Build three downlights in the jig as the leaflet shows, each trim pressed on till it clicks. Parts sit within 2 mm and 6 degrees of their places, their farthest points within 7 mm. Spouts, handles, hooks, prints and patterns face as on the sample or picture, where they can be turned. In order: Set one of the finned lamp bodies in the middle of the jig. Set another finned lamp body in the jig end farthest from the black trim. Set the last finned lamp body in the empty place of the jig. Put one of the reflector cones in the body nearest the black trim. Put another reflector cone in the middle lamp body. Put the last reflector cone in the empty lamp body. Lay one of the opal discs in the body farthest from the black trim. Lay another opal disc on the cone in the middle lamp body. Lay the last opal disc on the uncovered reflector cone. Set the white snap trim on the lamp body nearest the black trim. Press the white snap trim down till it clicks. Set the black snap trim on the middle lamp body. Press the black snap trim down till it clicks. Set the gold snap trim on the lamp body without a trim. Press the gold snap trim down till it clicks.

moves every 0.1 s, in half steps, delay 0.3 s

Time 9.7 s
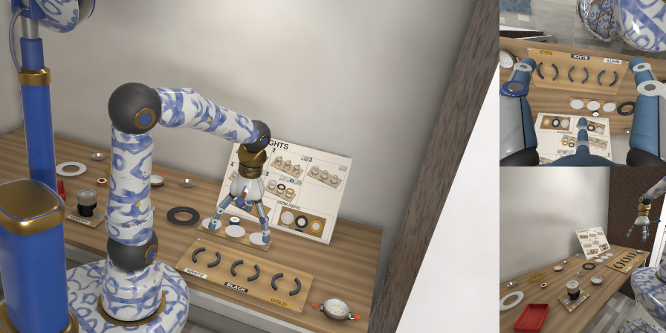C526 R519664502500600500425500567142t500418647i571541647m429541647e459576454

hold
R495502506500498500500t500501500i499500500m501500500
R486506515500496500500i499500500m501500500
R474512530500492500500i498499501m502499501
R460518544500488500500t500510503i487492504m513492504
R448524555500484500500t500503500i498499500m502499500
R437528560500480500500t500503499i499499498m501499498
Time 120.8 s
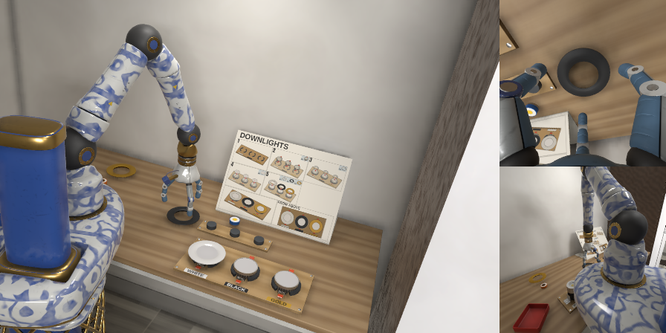C526 R472707586500600500462500592118t500433647i558534647m442533647e439572564

R499500498
hold
hold
hold
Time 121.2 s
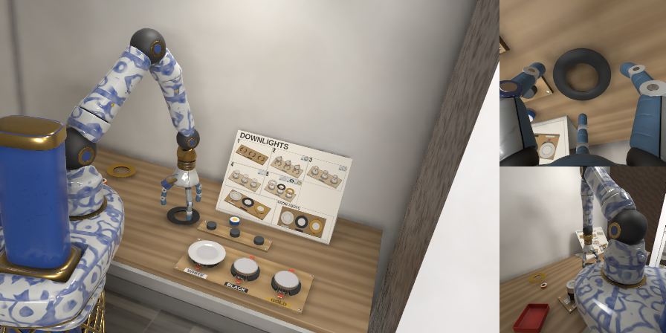C526 R472710587500600500463500593122t500431647i560535647m440535647e442574566

hold
R501512502
R501524502
R501532502
R501530502
R500526500
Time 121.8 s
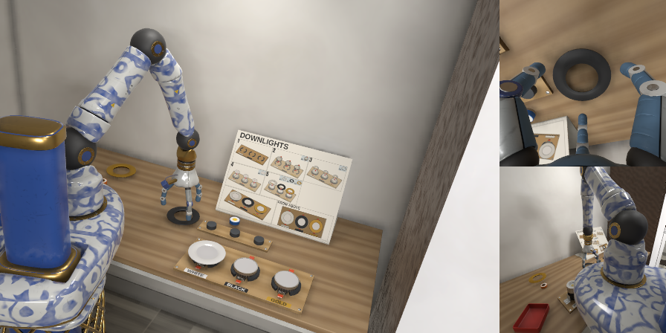C526 R472710587500600500463500593123t500431647i560535647m440535647e442575566

R500520500
R500512500
R500504500
hold
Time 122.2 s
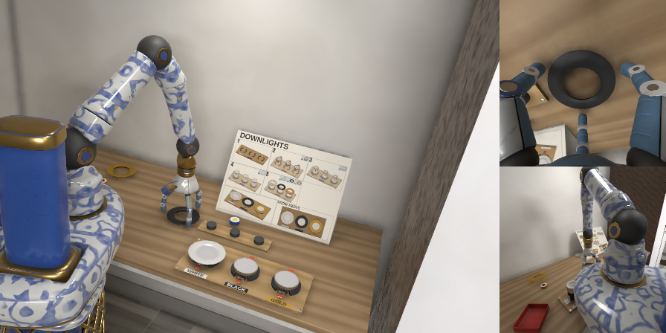C526 R472717587500600500463500593123t500431647i560535647m440535647e446579569

Rt500504500i499500500m502499500
Rt500510500i494497500m507496500
Rt500512500i491495500m510495500
Ri491495500m509495500
Rt500495500i501500500m501499500
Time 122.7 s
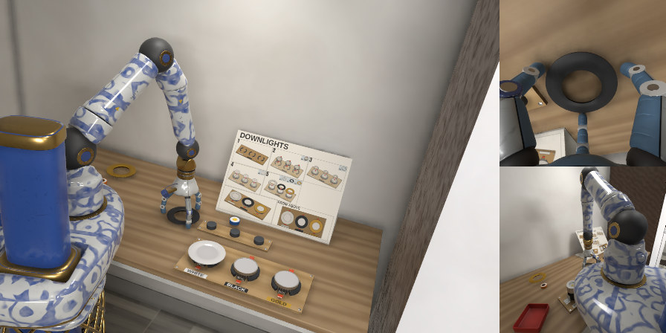C526 R472718587500600500463500593122t500431647i560535647m440534647e447581569

Rt500499501i496498501m505496501
Rt500504501i491495501m509494501
Rt500507501i488493501m512494501
Rt500508500i486492500m513493500
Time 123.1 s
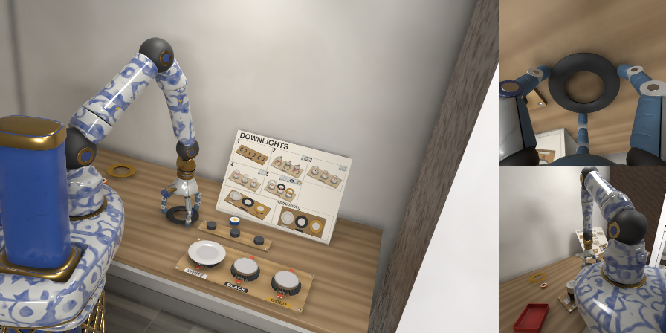C526 R472718587500600500463500593110t500438647i556532647m446532647e447581569

Rt500509500
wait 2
R500486500
R500468500
R503444498500496500500
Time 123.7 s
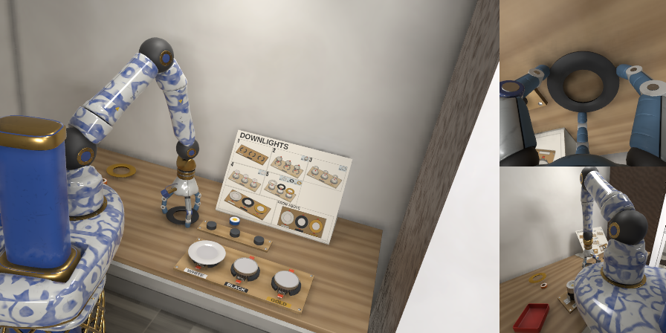C526 R472718587500600500463500593108t500438647i555531647m447530647e447581569

R508426490498492501500
R522422472498490501500
R540434456500490500500
R555458435500488500500
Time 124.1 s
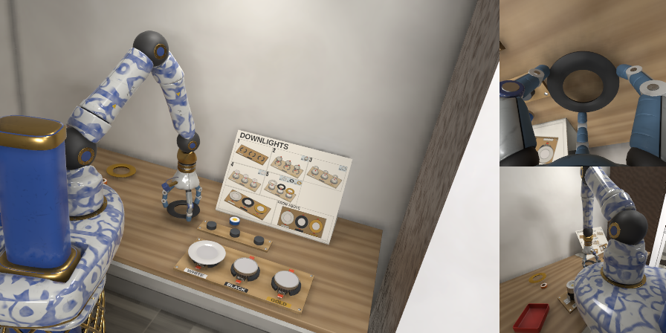C526 R473710587500600500461500592108t500438647i555531647m447530647e443576567

R568480422498488501500
R573494416498490501500
R574500413500490500500
R572502411500490500500e543510461
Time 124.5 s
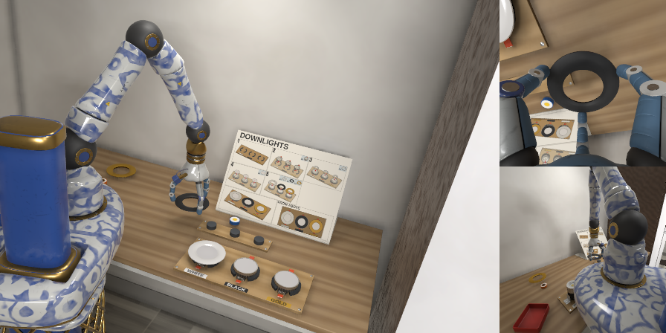C526 R482698575500600500454500589108t500438647i555531647m447530647e442567555

R574500413500490500500
R573500416499490498500
R574500413499490498500
R574500413500492500500
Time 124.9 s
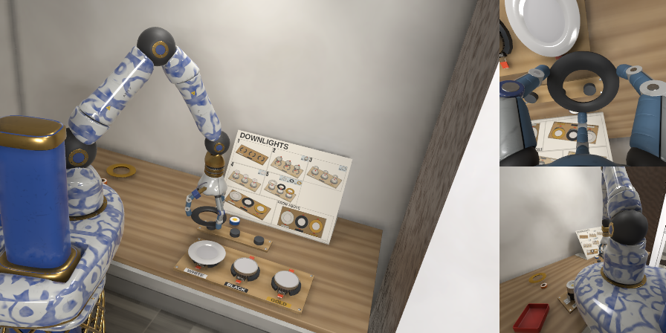C526 R498698557499600500447499585108t500438647i555531647m447530647e451569545

R574502413500492500500
R574506413499490498500
R568514419499490498500
R553532436499490498500
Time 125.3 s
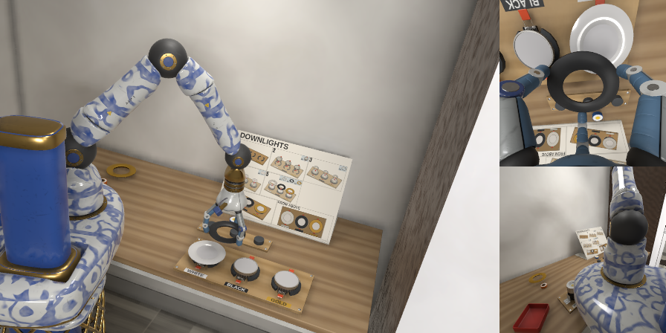C526 R514697538499600500441499581108t500438647i555531647m447530647e460573535

R538548457499492498500
R520544479499494498500i487494501
R505532494
R500516500501498497500
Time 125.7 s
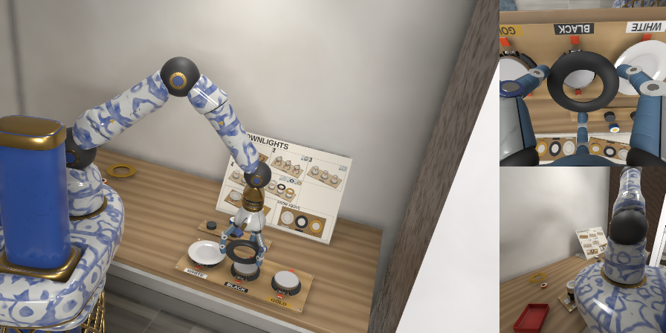C526 R527702522499600500435499576108t500438647i555531647m447530647e470580526

R498506501
hold
hold
hold
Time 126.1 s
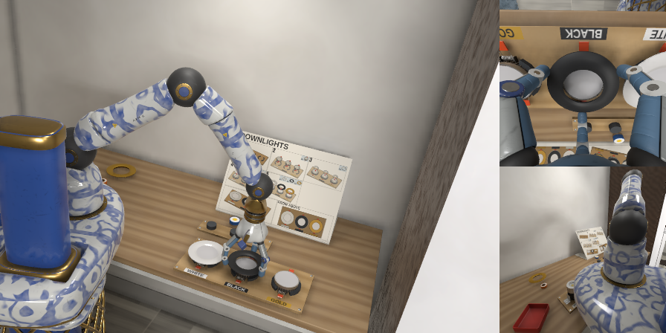C526 R528709521500600500433500575108t500438647i555532647m447530647e474586524

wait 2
R500502500
hold
R500504500
R498504501
R498504501
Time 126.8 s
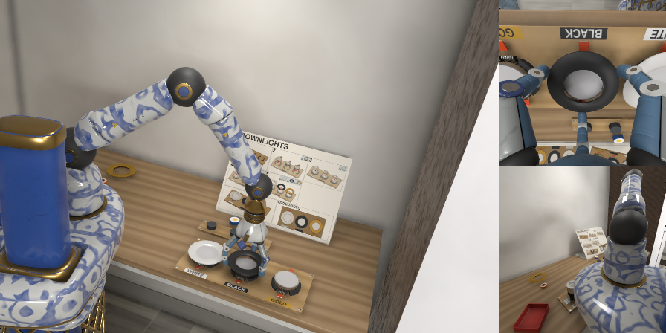C526 R528709521500600500434500575108t500438647i555532647m447530647e474586524

R500504500
hold
hold
hold
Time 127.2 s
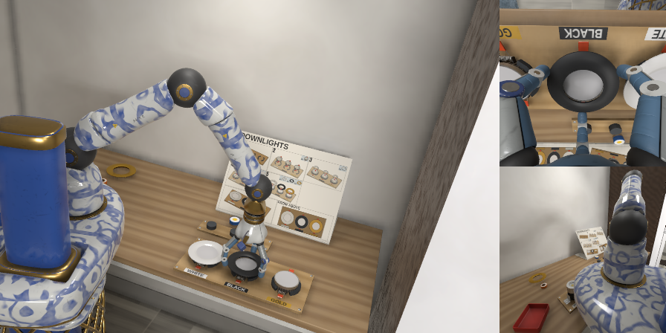C526 R528710521500600500434500575108t500438647i555532647m447530647e474586524

R500502500
R501506502t500507500i490495501m510495500
Rt500502500i497498500m503498500
Rt500499500i501500500m499500500
Rt500499500i501501500m499501500
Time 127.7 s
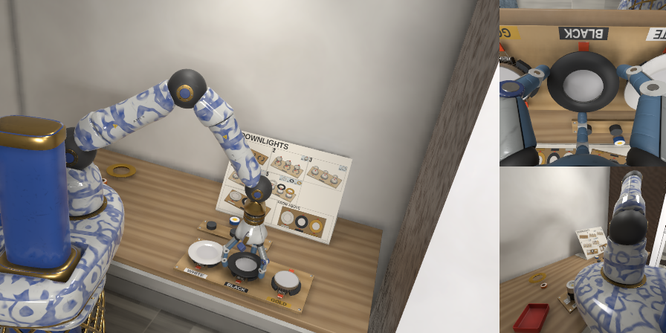C526 R528710521500600500434500575108t500438647i555532647m447530647e475587524

Rt500498500i501501500m499501500
Rt500498500i502501500m498501500
Rt500498500
Rt500498500i501501500m498501500
Rt500499500i499500500m499501500
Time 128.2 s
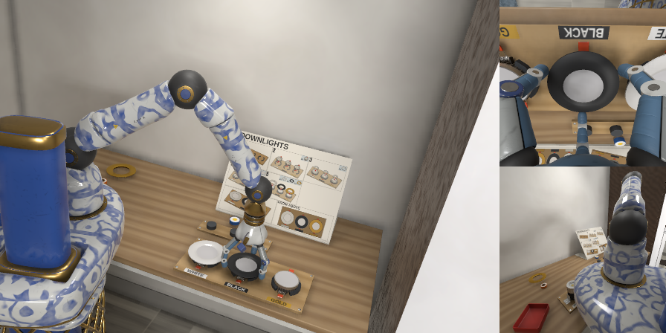C526 R529711521500600500434500575113t500436647i557533647m445531647e475587524

Ri499500500m499502500
R500498500
hold
R500498500
R500494500
R500490500
R500486500
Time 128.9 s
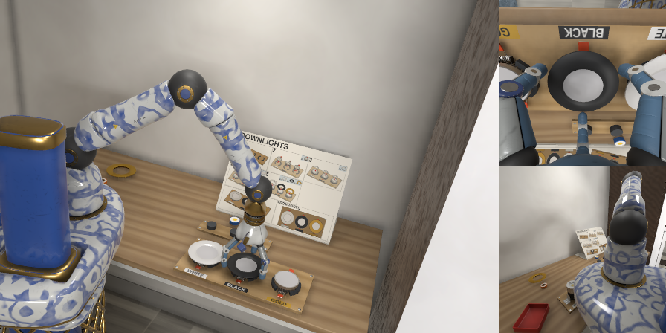C526 R529711521500600500434500575116t500434647i557533647m443533647e475587524

R500486500t500503500i498499500m501499500
R500490500t500509500i493496500m506496500
R500494500t500512500i489494500m509494500
Ri490494500m509495500
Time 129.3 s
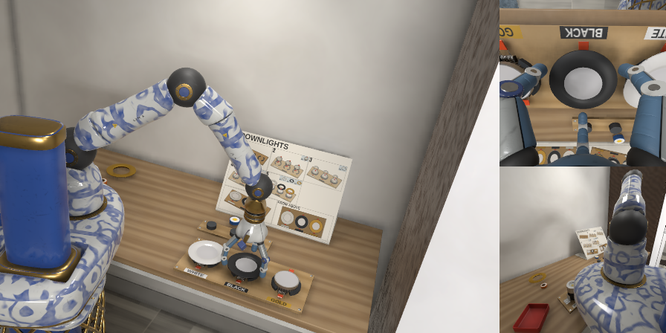C526 R529709521500600500434500575116t500434647i557533647m443533647e474586524

Rt500506500i496497500m504498500
Rt500503500i497498500m504498500
R500498500t500495500i496498500m504498500
Rt500499500i490494499m509495499
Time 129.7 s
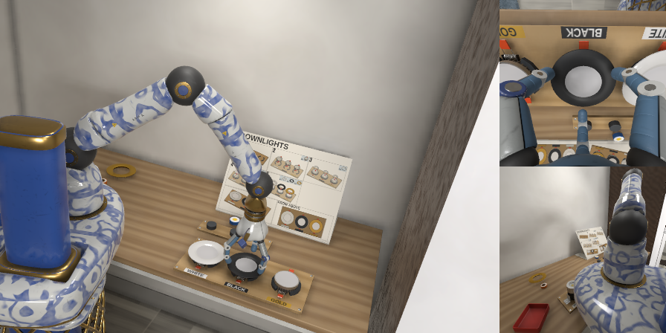C526 R529707521500600500434500575094t500445647i547527647m452528647e473585524

R500500500i499500500m501499500
Rt500503500i499500500m502499500
Rt500503499i504503500m497502500
Rt500502500
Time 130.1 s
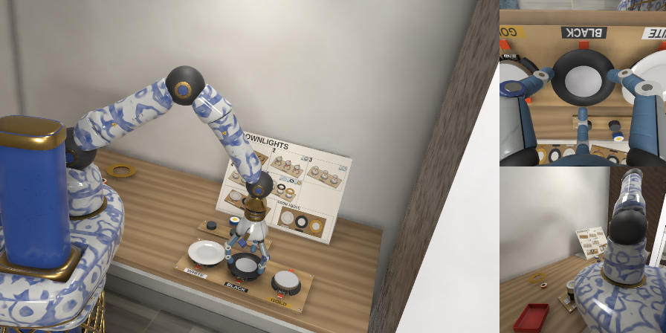C526 R529707521500600500434500575085t500444647i541524646m458524647e473585524

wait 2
R500508500
R500516500
R500518500
R500518500i500500501
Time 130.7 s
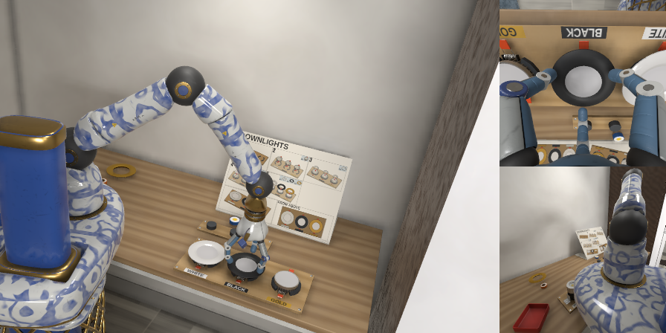C526 R529707521500600500434500575088t500448647i544526646m455526646e473585524

R500520500
R500522500m499500501
Ri500500502
hold
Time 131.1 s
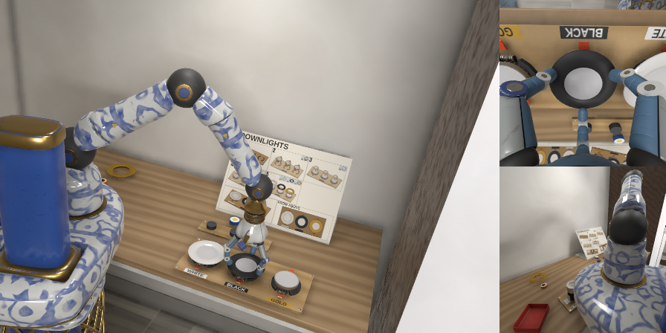C526 R529709521500600500434500575088t500448647i545526646m455526646e475586524

hold
R498508501t500501499i500499502m498499502
R498490501t500500499i501500502m497500502
R493464507e479472515
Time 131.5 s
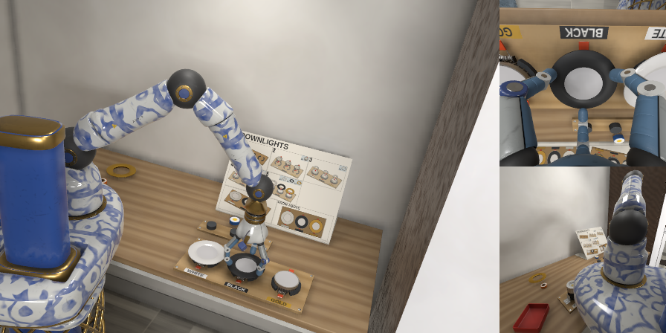C526 R529709521499600501434499575088t500448647i545526646m456526646e475587523

R484438519t500498500i502501500m498501500
R463438538
R446454556t500497500i502501499m499501499
R432476571
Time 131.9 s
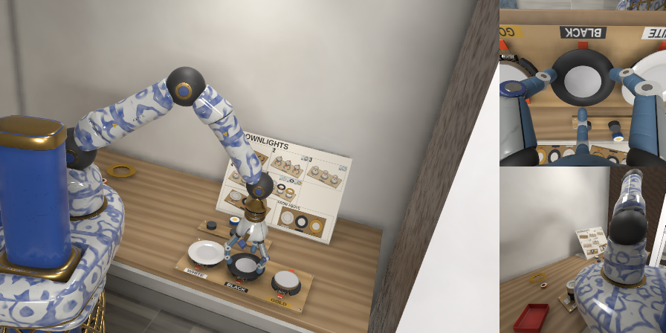C526 R528706521500600500434499575090t500448646i546526647m453526647e473584524

R424490579t500498500i502501499m499501499
R420498582i501501500m499501500
R422498581t500498501i502501500m498501500
R422498581i501501500m499501500
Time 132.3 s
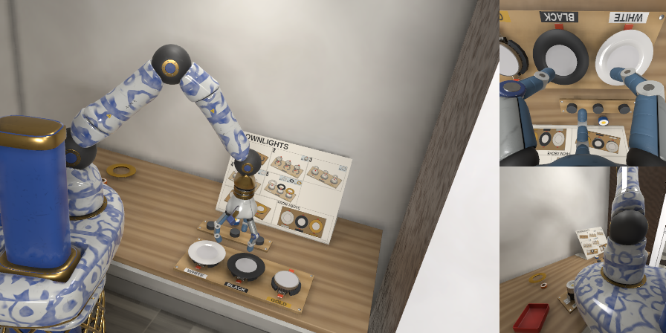C526 R517696533501600500434500575094t500445646i547527647m452527647e462573531

R422500581t500498500i502501500m498501500
R422500581
R423500582t500498500i502501500m498501500
R424500579m499501500
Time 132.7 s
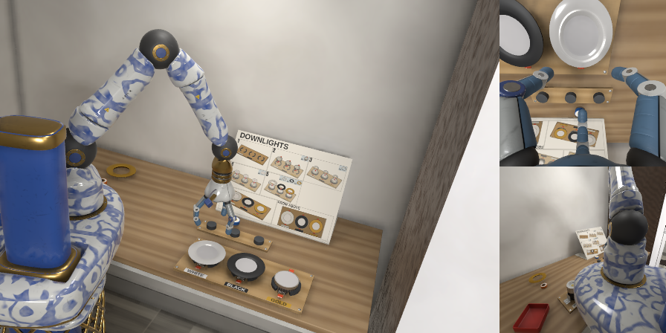C526 R503696548501600500434501575097t500443647i549528647m451528647e453568539

R422500581t500498500i502501500m498501500
R422500581
R423500582t500498500i502501500m498501500
R422500581
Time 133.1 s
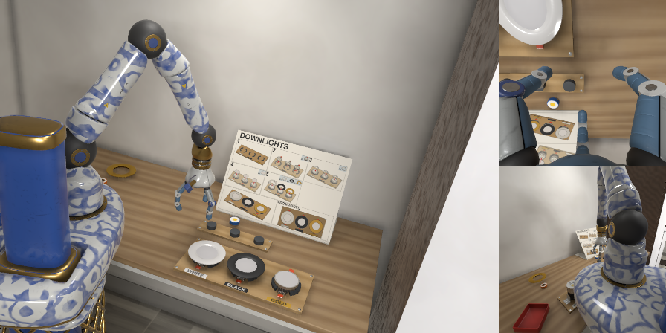C526 R484696567501600500434501575101t500441647i551529647m449529647e444565548

R424500579t500498500i502501500m498501500
R424500579
R423500582t500498500i502501500m498501500
R423500582
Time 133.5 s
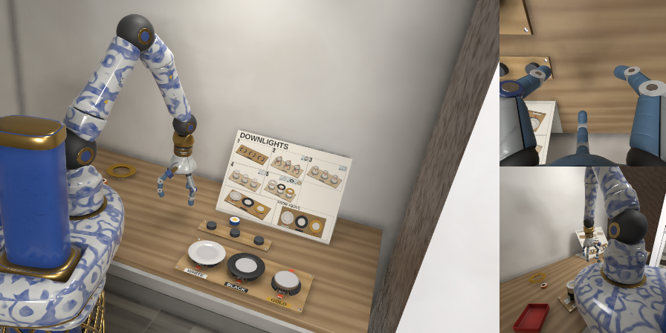C526 R467696585501600500434501575105t500439647i552530647m448530647e434564556

R424500579t500498500i502501500m498501500
R424500579
R423500582t500498500i502501500m498501500
R423500582
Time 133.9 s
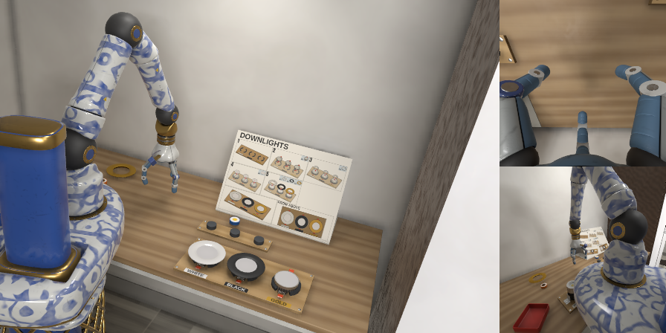C526 R452696600501600499434501575109t500437647i554531647m446531647e425566565

R423500582t500498500i502501500m498502500e455524536
R425500581e455526536
R423500582501500502500t500498500i502501500m498501500e456530535
R423500582
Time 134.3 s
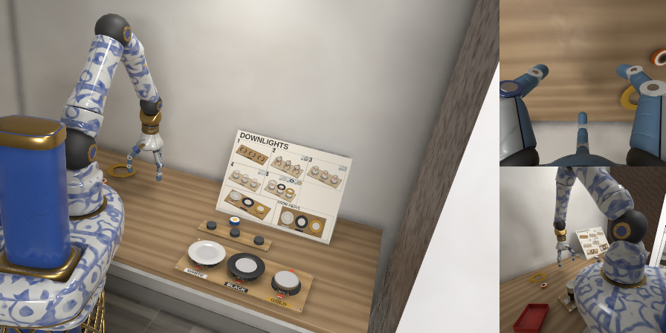C526 R435696617501600499434501575112t500436647i556532647m444532647e415570573

R424502579t500498500i502501500m498501500
R427512577i502501500
R432528571t500498500i502501500m498501500
R450546551
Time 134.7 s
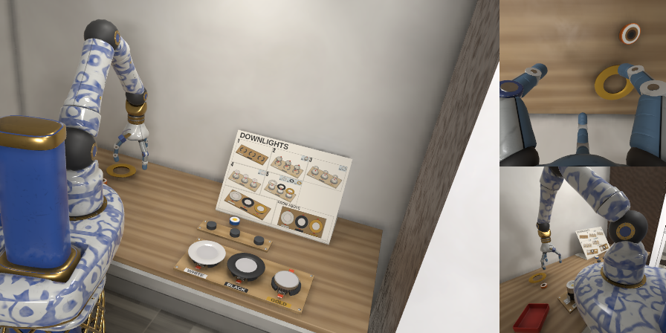C526 R416696637500600499434501575117t500433647i558533647m442533647e406576581

R470558530i501501500m499501500
R487552514
R498536504
R503518501
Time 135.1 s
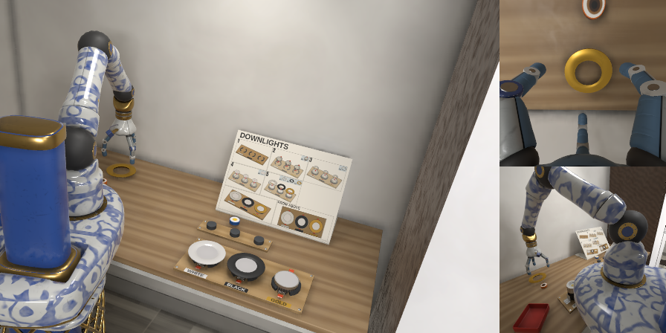C526 R403700650500600499434501575121t500432647i559534647m441534647e399587589

hold
hold
hold
hold
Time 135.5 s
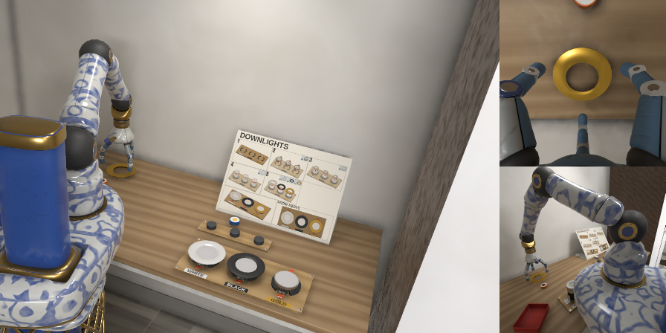C526 R401710653500600500434500575122t500431647i560534647m440534647e398593593

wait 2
R499510498
R497522499
R497528499
R497528499
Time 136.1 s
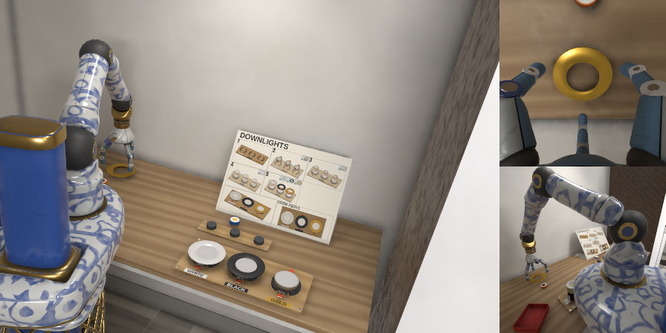C526 R401710653500600500434500575122t500431647i560535647m440534647e398593593

R499526498
R499520498
R500512500
hold
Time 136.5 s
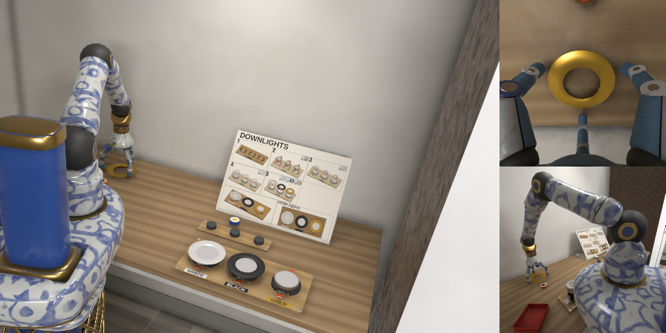C526 R400716653500600500434500575122t500431647i560535647m440534647e398596594

hold
Rt500503500i499499500m502499500
Rt500509500i494496500m506496500
Rt500512500i491495500m510494500
Ri491495500m509495500
Rt500498500i498499500m502499500
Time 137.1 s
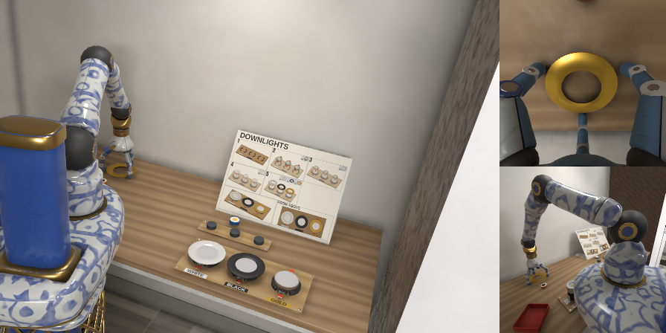C526 R400718653500600500434500575122t500431647i560534647m440534647e398598595

Rt500501501i494496501m507496501
Rt500506501i489494501m511493501
Ri490495501m511494501
Rm510495501
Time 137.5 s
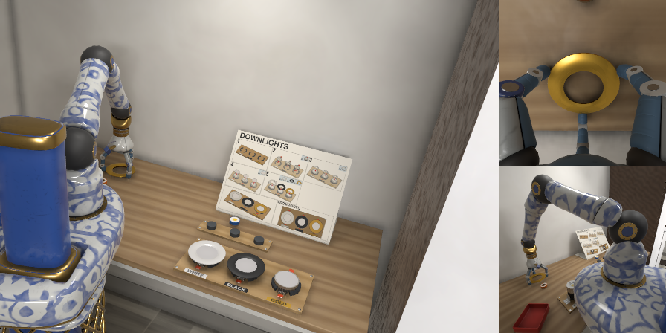C526 R400718653500600500434500575110t500438647i555532647m445532647e398598595

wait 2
R500486500
R502468499
R503444498
R505428494
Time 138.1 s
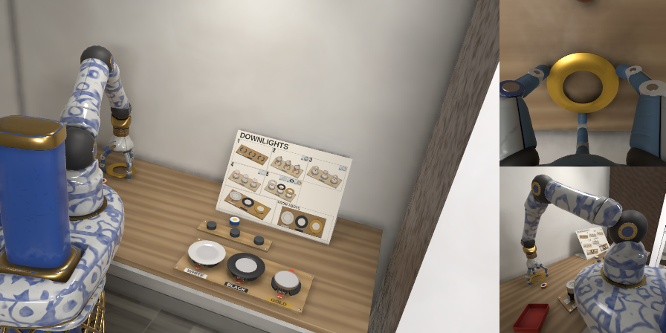C526 R400718653500600500434500575109t500437647i555531647m446531647e398598595

R519422482
R537426465
R559448448
R574474435
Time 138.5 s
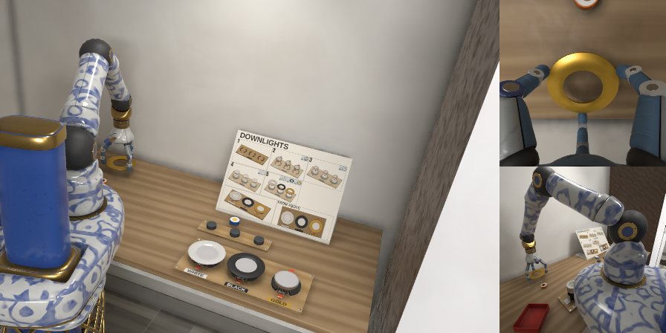C526 R401707652500600500434500575109t500437647i555531647m446531647e398591592

R581490427
R581496424e536466468
R581498424
R581500424i491494501m509494501
